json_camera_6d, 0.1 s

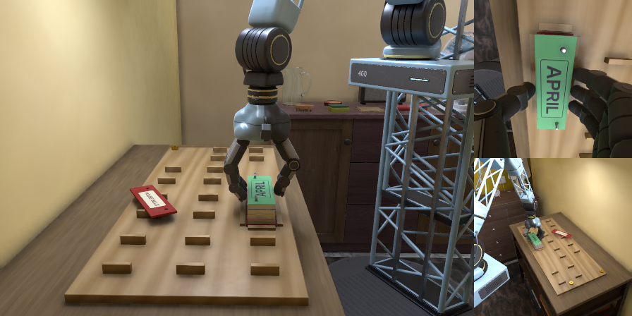R 50 58 847, 0 96 29, -100 -1 3, 55, tips 0 -40 176, 30 38 178, 0 38 178, -30 38 178. Base. Camera 367, 0 -96 -28
{"arm": {"position": [0.050, 0.058, 0.847], "rotation": [-0.029, 0.287, -0.958, -1.000, -0.012, 0.027], "gripper": 0.055, "thumb": [0.000, -0.040, 0.176], "index": [0.030, 0.038, 0.178], "middle": [0.000, 0.038, 0.178], "ring": [-0.030, 0.038, 0.178]}, "base": [0.000, 0.000, 0.000]}

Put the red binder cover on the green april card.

{"arm": {"position": [0.049, 0.058, 0.847], "rotation": [-0.029, 0.286, -0.958, -1.000, -0.012, 0.027], "gripper": 0.060, "thumb": [0.000, -0.044, 0.176], "index": [0.030, 0.041, 0.178], "middle": [0.000, 0.040, 0.178], "ring": [-0.030, 0.041, 0.178]}, "base": [0.000, 0.000, 0.000]}
